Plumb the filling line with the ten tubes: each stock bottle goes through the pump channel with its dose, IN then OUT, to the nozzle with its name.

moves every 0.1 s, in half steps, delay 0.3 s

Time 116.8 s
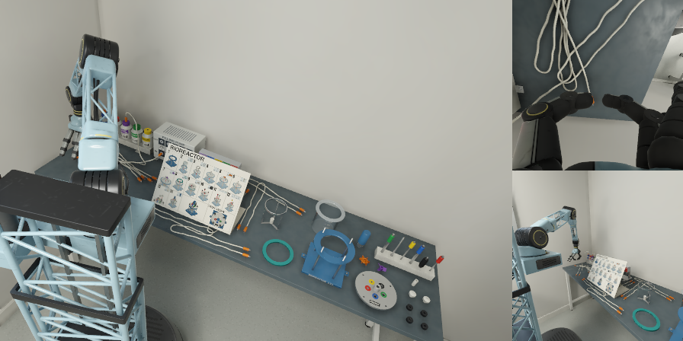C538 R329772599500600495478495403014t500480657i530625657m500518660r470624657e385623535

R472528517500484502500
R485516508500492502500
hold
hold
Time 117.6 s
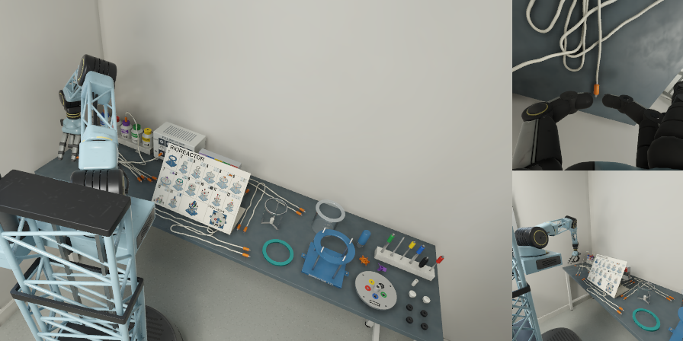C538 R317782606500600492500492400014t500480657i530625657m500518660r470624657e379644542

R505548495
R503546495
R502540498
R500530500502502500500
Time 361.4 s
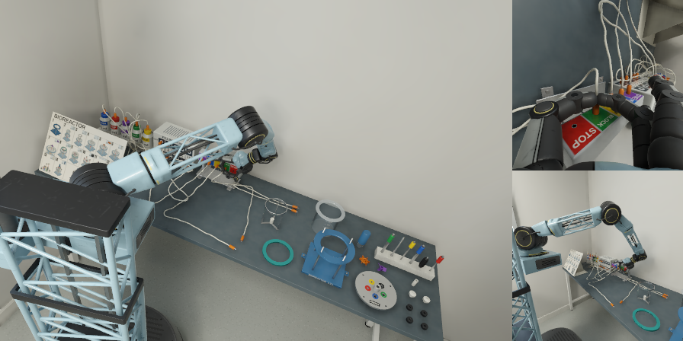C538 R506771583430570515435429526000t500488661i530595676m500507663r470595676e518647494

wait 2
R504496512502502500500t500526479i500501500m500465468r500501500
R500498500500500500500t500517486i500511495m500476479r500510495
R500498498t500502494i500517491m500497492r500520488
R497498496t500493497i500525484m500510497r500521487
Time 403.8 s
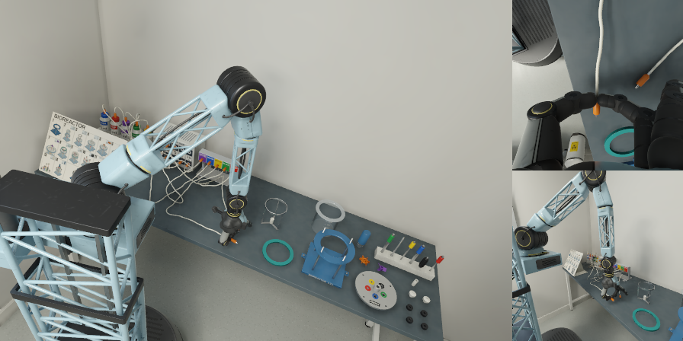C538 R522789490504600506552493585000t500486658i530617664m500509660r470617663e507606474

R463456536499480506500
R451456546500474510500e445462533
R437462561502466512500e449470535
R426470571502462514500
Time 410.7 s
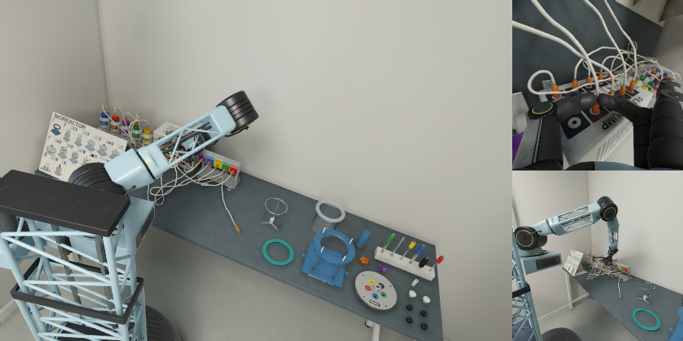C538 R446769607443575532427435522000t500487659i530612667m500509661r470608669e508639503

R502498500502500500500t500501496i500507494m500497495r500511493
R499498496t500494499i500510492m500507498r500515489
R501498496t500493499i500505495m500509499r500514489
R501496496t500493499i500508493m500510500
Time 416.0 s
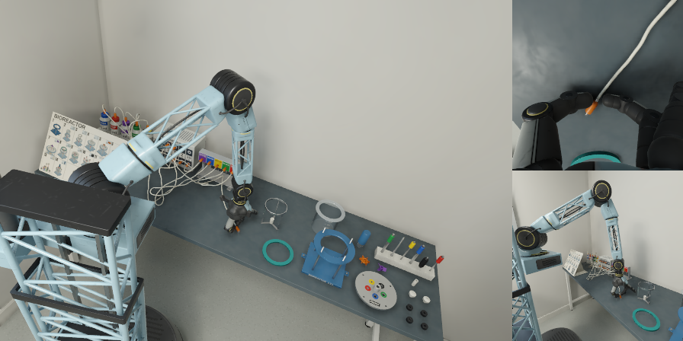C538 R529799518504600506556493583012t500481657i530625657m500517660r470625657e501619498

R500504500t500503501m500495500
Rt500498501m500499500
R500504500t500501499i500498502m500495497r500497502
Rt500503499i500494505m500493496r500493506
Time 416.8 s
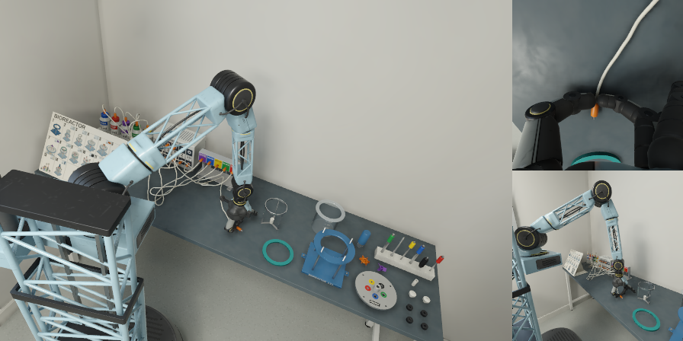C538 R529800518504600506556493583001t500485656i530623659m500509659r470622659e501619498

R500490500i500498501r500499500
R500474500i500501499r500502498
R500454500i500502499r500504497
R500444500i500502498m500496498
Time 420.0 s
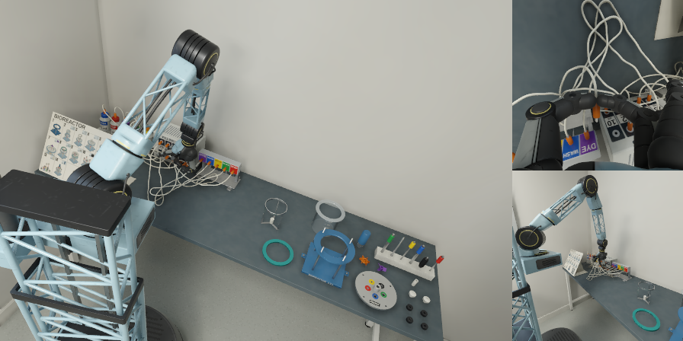C538 R454765575483597517415477548000t500486657i530618662m500508659r470617663e470597506

Rt500505498i500498501m500493496r500498502
R499500508502498500500i500498501m500492496r500498502
R493494546508480499500t500506497i500499501m500491495r500498502
R490494587512464500500i500498501r500498502
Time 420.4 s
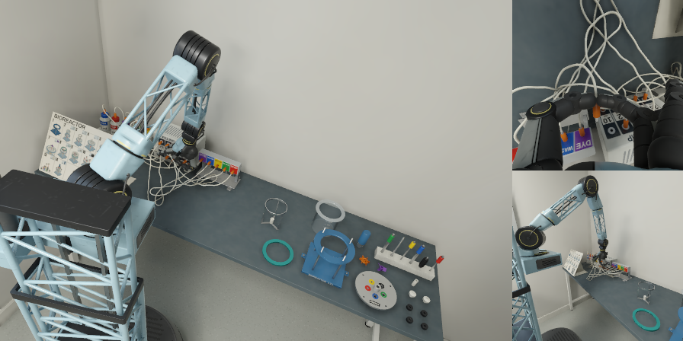C538 R454765575482597517415476547000t500486657i530617663m500508659r470617663e471598506

R494516590510466500500t500507497i500498502m500489494r500499501
R499538571506480499500t500508496m500489493r500501499
R500540551504490499500i500498501m500488493r500502498
R502530540t500509495i500498501m500487492
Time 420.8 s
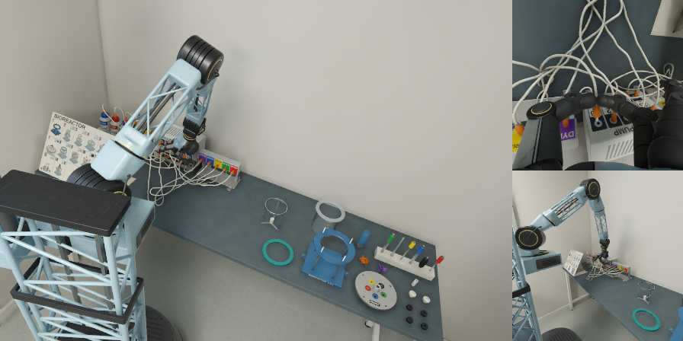C538 R452764588480596519408474530000t500486658i530614665m500508660r470615665e473601508

R506516521
R503506506t500510495i500499501m500485491r500504497
hold
Rt500511494i500498501m500483490
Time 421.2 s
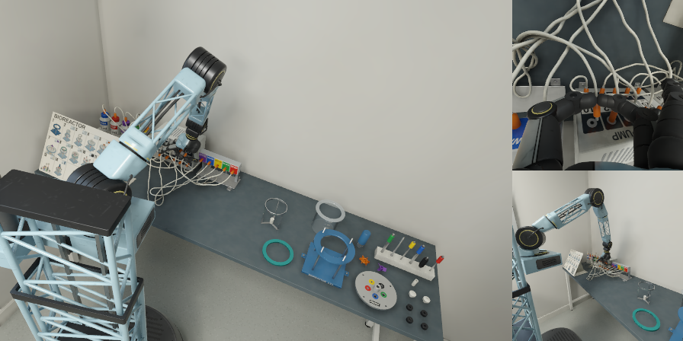C538 R453771597478596519406474523000t500487658i530612667m500508660r470613667e476613516

Rt500511493i500498501m500482489r500502498
R500496500494504501500t500512493i500497502m500481488r500500499
R502492500487508504500t500512492i500496503m500481487r500499500
R502488502483510507500t500513492i500494504m500480487r500500499
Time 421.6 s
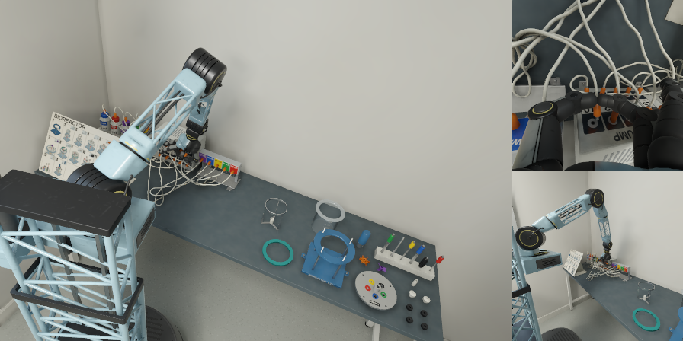C538 R453772598478596520406474523000t500487658i530611668m500508661r470615666e476613516

R502488500481510507500i500493504m500479486r500501499
R502490500483510505500i500494503m500480487r500501499
R502492500485508505500t500512492i500494503m500481487r500502499
R503498504490506504500i500494503m500481488r500502499
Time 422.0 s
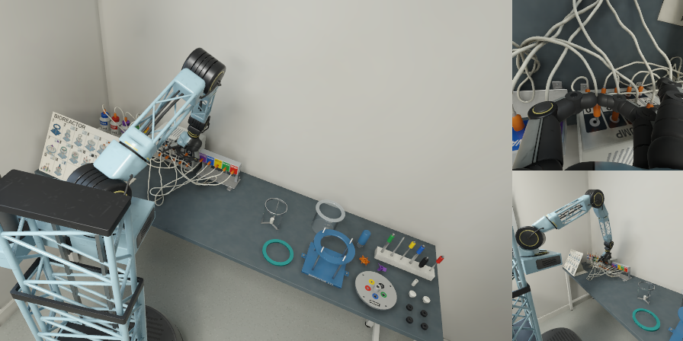C538 R454770598476596512409473531000t500487659i530606671m500508661r470608670e476614517

R503504508496502501500i500494503m500482488
R502510510t500511493
R500510512m500483489
R502508510
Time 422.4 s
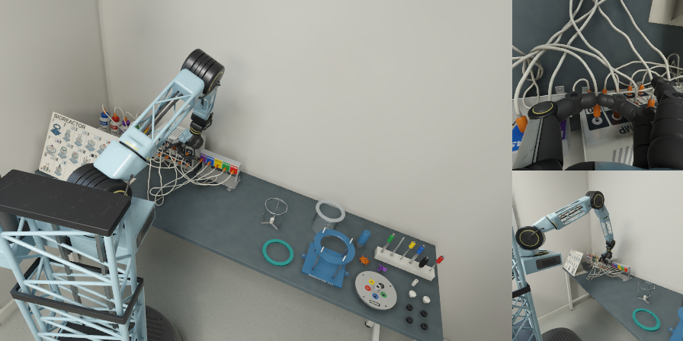C538 R454769598474596505411474539000t500487659i530598675m500508661r470607671e475616519

R502506510i500499500
R502498510502498500500
R501490508506496497500
R501486508507496495500
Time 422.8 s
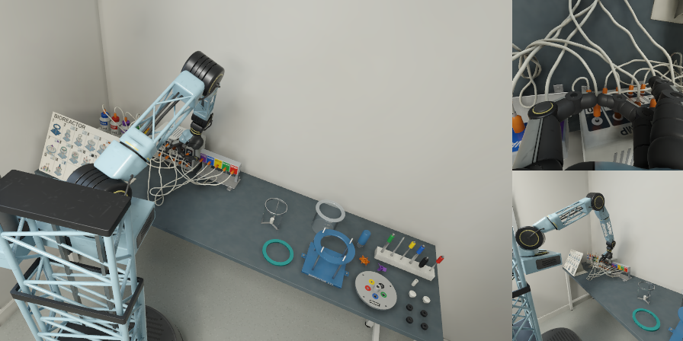C538 R454771600474596505411474537000t500487659i530595676m500508661r470609670e475618520

R501482506508496497500
R503486508506498497500
R506492509
hold
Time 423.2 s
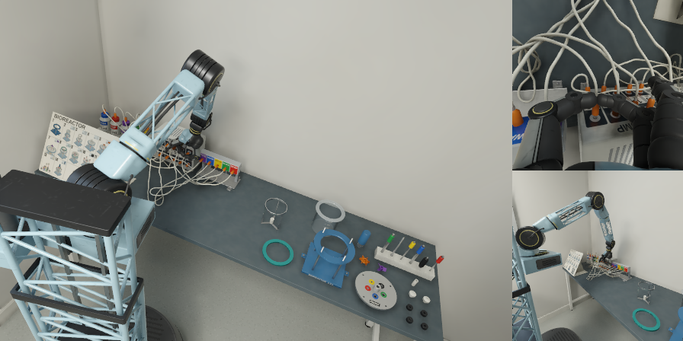C538 R454770601475597508409474533000t500487659i530595676m500507661r470607671e475616519

hold
R507494515t500517489i500503499m500475482r500502499
R510494523t500522484m500468474
R510496527i500502499m500468473
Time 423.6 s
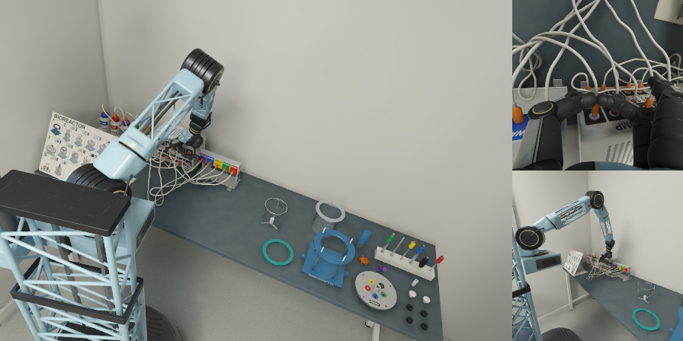C538 R454769601476597509409475532000t500487659i530595676m500507661r470608670e474615519

R513494530t500523483m500467472
R513492528t500524482m500466471
R512488524
R512482524t500525481i500499501m500465469r500500499
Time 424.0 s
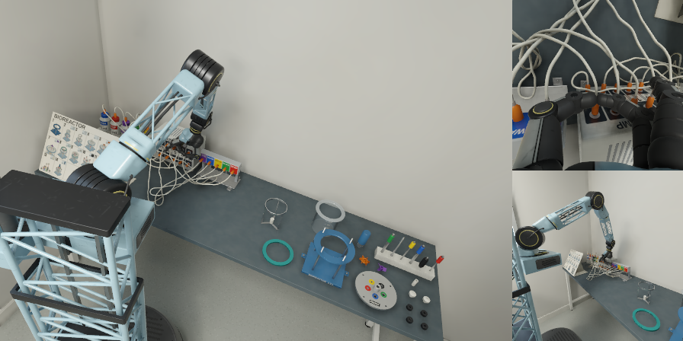C538 R455769602476597508409475532000t500487659i530597675m500507662r470609670e475616519

R514478522
R512484522
R512490524t500526479i500498501m500464467r500501499
R512492524
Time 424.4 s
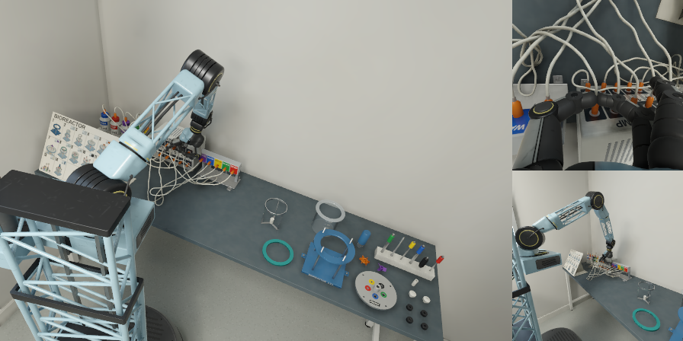C538 R455768602476597508408475530000t500487660i530597675m500507662r470608671e475616519

hold
hold
R506494511502504500500t500524482i500502499m500467471r500496502
R500498500502502500500t500512490i500514492m500483485r500506496
R499498496500502500500t500498496i500520488m500503495r500512491
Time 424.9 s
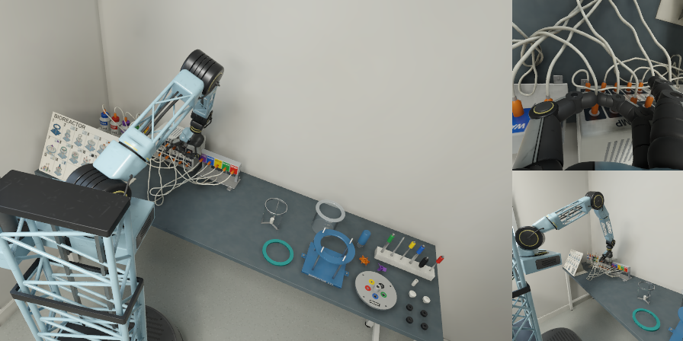C538 R455768602476597508408475529000t500487660i530595676m500507662r470607671e475616519

R499496496t500493498i500521487m500511498r500522483
R497496496t500491499i500519486m500512498r500517486
Rt500492500i500511491m500510501r500513489
Rt500497500i500507494m500504501r500505495
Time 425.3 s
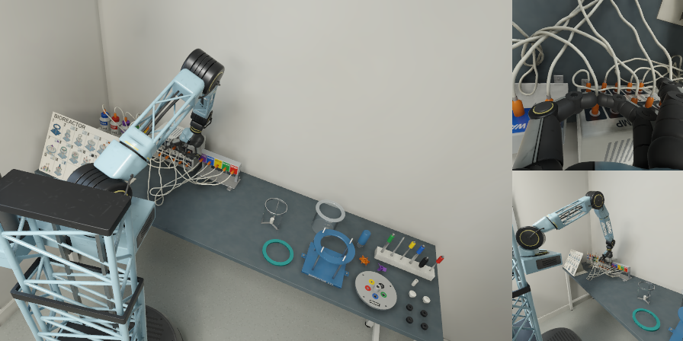C538 R455768602477597508407476529000t500487658i530609668m500508660r470610669e475615519

Rm500500501
R500496498m500499500r500505496
R505472493r500505496
R508444487500498500500
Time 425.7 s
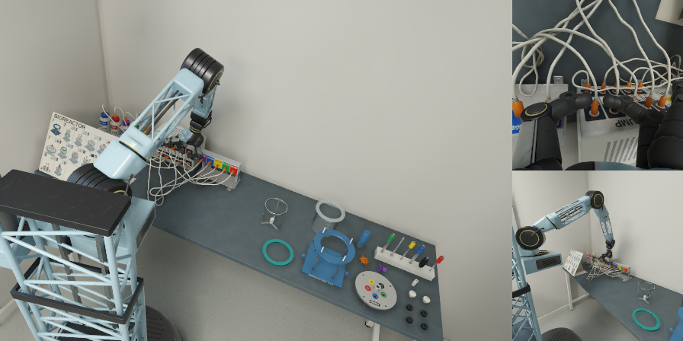C538 R455768601477597508408475530016t500479658i530623658m500519660r470621660e474615519

R500420478
R487412472e475430457
R475412474498500500500e469430456
R470416477
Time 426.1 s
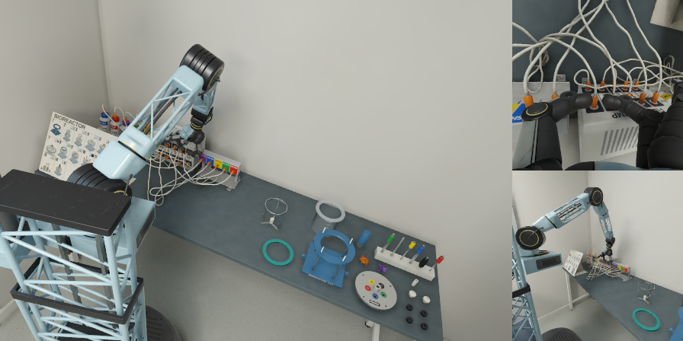C538 R456760599477597508408475529015t500480658i530625656m500518660r470624658e474611516

R474428480
R481444483
R488468490
hold
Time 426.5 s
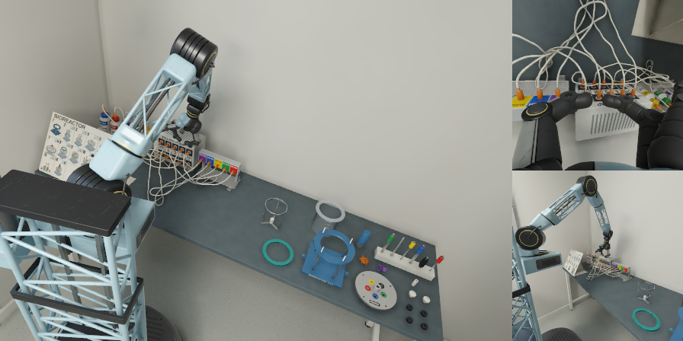C538 R451741594477597508408476529015t500480658i530625656m500518660r470625657e469596506

hold
hold
hold
Rt500492508i500495504m500508508r500495504
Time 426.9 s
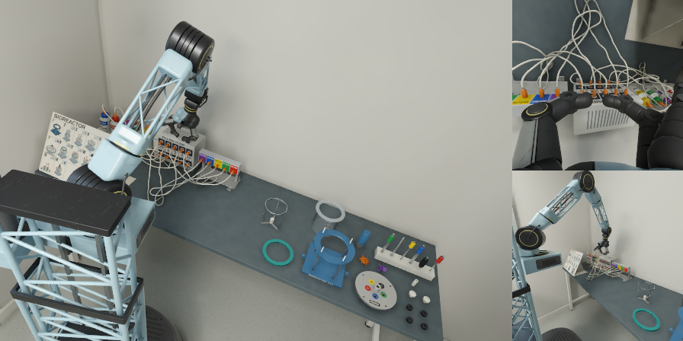C538 R448736592477597508408476529015t500480658i530625656m500518660r470625657e466591502

Rt500472519i500484512m500530519r500485512
Rt500445521i500473518m500550520r500475517
Rt500441512i500471517m500558510r500472516
Rt500455502i500479511r500478511
Rt500473496
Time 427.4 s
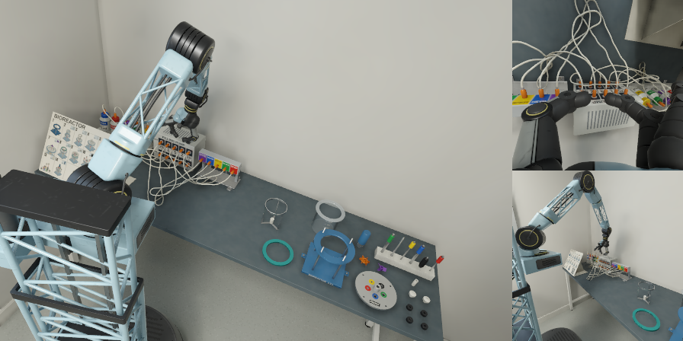C538 R449736592477597508408476529031t500473666i530620661m500527669r470620661e466591502

Rt500486496m500512498
hold
R496498501500502500500t500498498i500497500m500500499r500497500
R480490501496508501500t500503499i500494500m500493499r500494500
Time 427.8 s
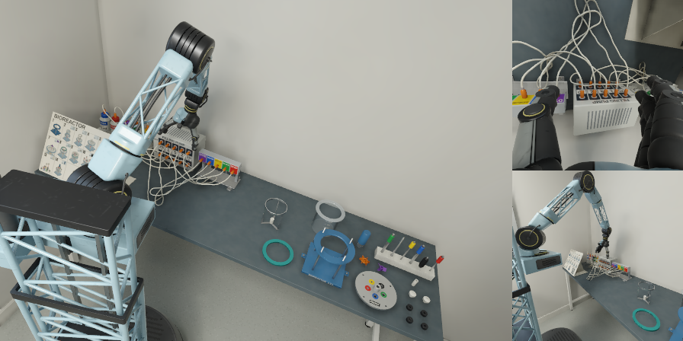C538 R449736592477597508408476529145t500415678i530592677m500583680r470592677e466591502

R460480500490518500500t500507499i500491500m500489499r500492500
R439474502486526498500t500509500i500490500m500490499r500491500
R423474502482532499500t500510500i500490500m500490500r500490500
R409472503479538497500t500510500i500489500m500490500r500489500
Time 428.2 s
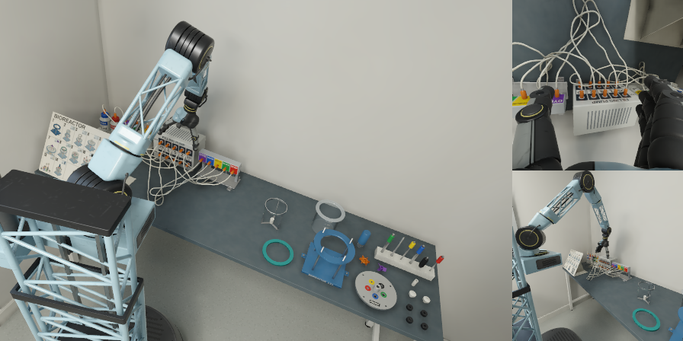C538 R447735592477597507408476532152t500410676i530588678m500585679r470587678e465590502

R399472502477544496500t500508500i500489500m500489500r500489500
R393472503475546496500t500507500i500489500m500488500r500489500
R393472503475546496500t500506500i500489500m500488500r500489500
R395476503475544494500t500507499i500489500m500488500r500489500
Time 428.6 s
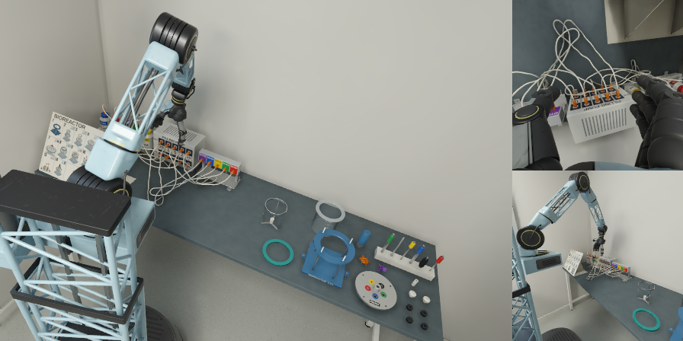C538 R432730592478598500419482555128t500421676i530575678m500572678r470575678e451587505

R395478503476544492500t500508499i500488500m500489500r500488500
R393480503476546490500t500509499i500488500m500489500r500488500
R395482503476546490500t500510500i500488500m500488500r500488500
R395484503478544489500t500510500i500488500m500488500r500489500
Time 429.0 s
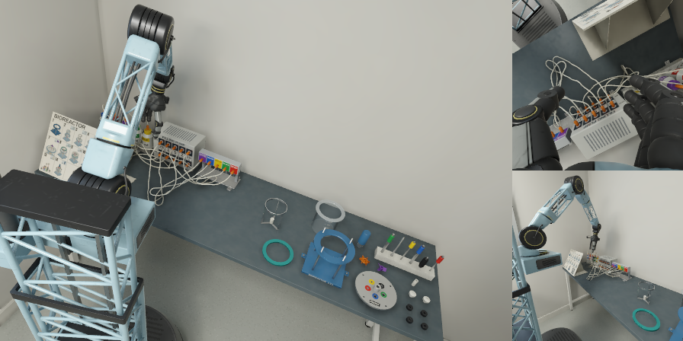C538 R409724593480597490442497582106t500429676i530561678m500558678r470562678e434586510

R395486503478544487500t500511500i500488500m500488500r500489500
R393488501478546487500t500511500i500488500m500488500r500488500
R393490501477544485500t500510500i500488500m500488500r500488500
R395492503477544483500t500511500i500488500m500488500r500488500
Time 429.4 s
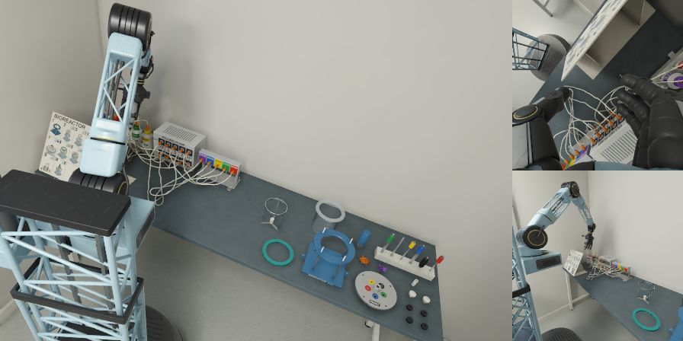C538 R386720594482596480473515595082t500439676i530547678m500545678r470548678e418588514

R397496505479544483500t500511500i500489500m500495500r500488500
R407504501481538485500t500512500i500495500m500495500r500495500
R427514500486530486500t500512500i500496500r500495500
R456532501491518493500t500512500
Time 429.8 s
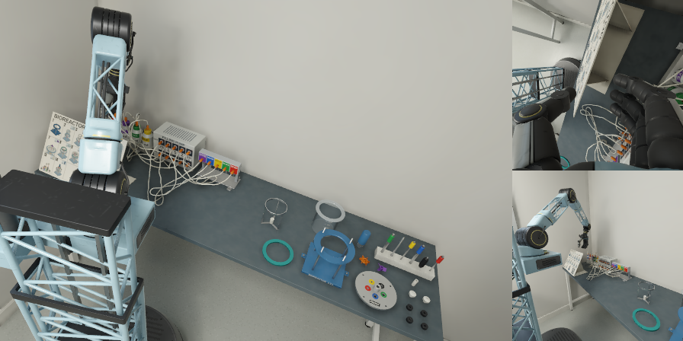C538 R363717594484594469508532594057t500451676i530533678m500531678r470534678e402595520

R482546501496508499500t500512500i500498500
R498534500t500508498i500495499m500495499r500494499
Rt500501500i500499500m500499500r500499500
R500498498502500500500t500501500
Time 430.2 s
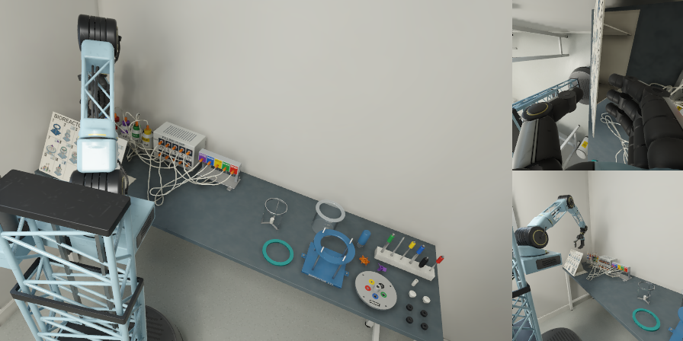C538 R347720594486591462532540586040t500463676i530527678m500526678r470527678e391603524

R502500500t500505499i500498499m500499499r500499499
R502502500t500500501i500499500m500499500r500499500
R499512494t500503500
R496522487t500500501m500501500
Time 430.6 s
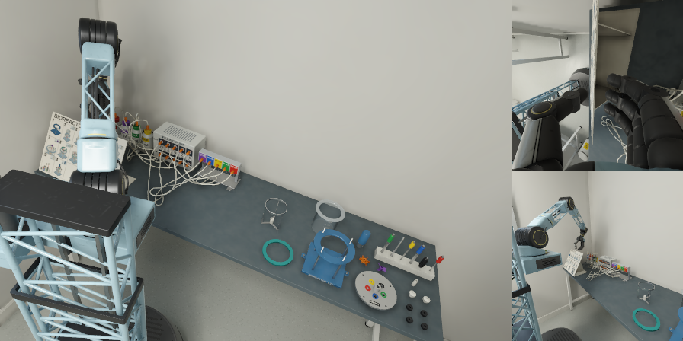C538 R347724594485591462533541585031t500470675i530524678m500524678r470524678e390605526

R493532481t500505499i500498500m500498500r500498500
R493536479t500502500i500500501m500500501r500500501
R492542477t500503499i500499500m500499500r500499500
R492544477t500500501i500501500m500501500r500501500
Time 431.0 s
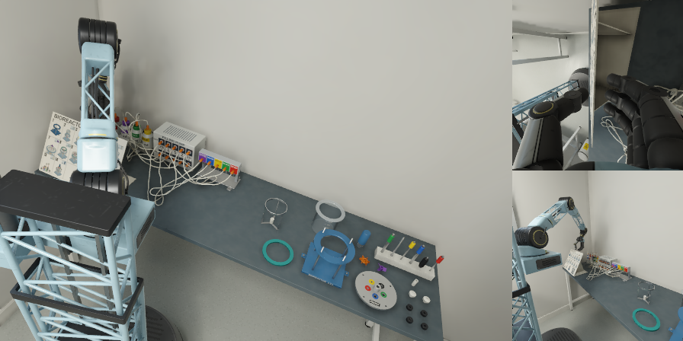C538 R346727593485591462533540585028t500472676i530524678m500523677r470523678e390605526

R492542477
R495536481t500500501i500498500m500499500r500498500
R495528483t500504500i500496500m500496500r500495500
R496522488t500505500
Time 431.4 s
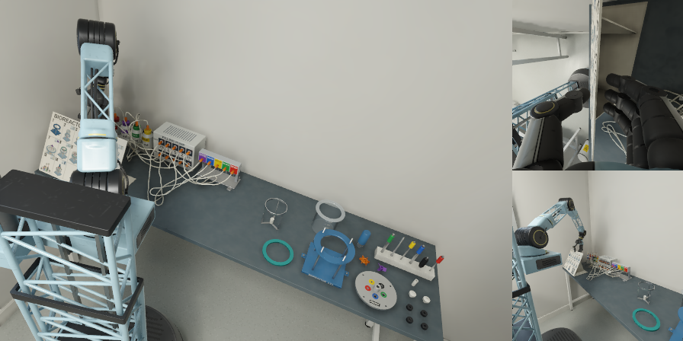C538 R345735589485591462533541585025t500475675i530523678m500523678r470523678e389607526

R497512492t500501500i500501500m500501500r500499500
Rt500504499i500499500m500499500r500498500
Rt500502500r500499500
Ri500499500m500500501
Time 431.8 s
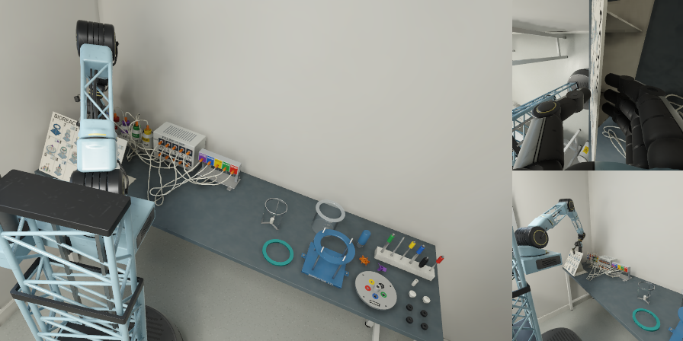C538 R343743585485591462533540585021t500477676i530520678m500521678r470519678e388608527

Rt500504499i500498500m500499500r500498500
Rt500502500i500498500m500498500r500497500
Rt500505500i500496500m500495500r500495500
Ri500496500m500495500r500495500
Rt500504500i500496500m500495500r500495500
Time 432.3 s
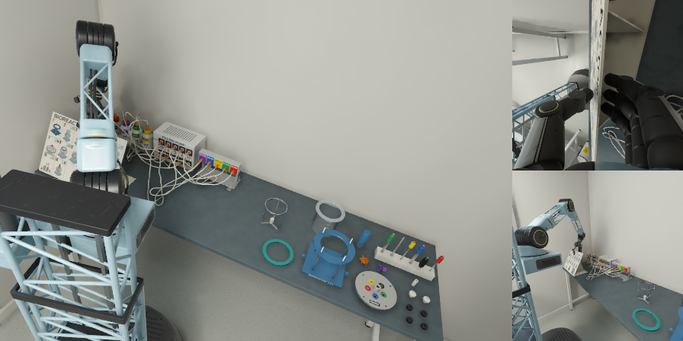C538 R343743584485591462533540585018t500480676i530520678m500521678r470518678e388608527

R502500500t500499500i500495500m500495500r500495500
Rt500499500m500495500r500495500
Ri500495500m500495500r500495500
Ri500495500m500495500
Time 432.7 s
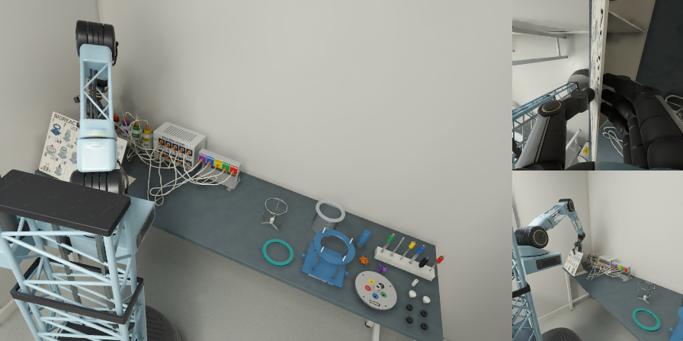C538 R343743584485591462533540585008t500484676i530515678m500515678r470512678e388608527

Ri500495500m500495500
Rt500503499i500500499m500499499r500499499
Rt500506498i500500499m500499499r500497499
Rt500510496i500499498m500498498r500496498
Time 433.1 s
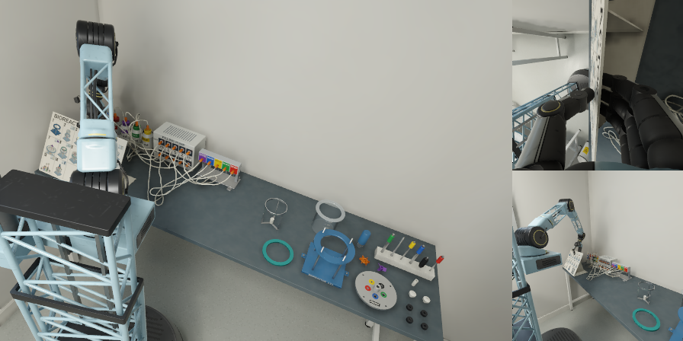C538 R343743584485591462533540585005t500482676i530510678m500510678r470507678e388608527

Ri500498499r500495498
Ri500497500m500497499r500494498
Ri500497499
hold
Rm500497499
Rt500509497i500497499m500496499r500493497
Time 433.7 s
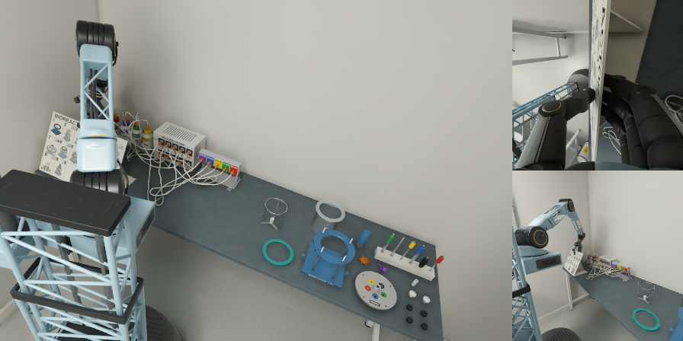C538 R343743584485591462533540585000t500485675i530508677m500508677r470507678e388608527

R508498499t500511496i500496499m500495498r500492497
R520498497
R530498495i500495498m500495498
R537498492i500494498
R543498491
R547498490
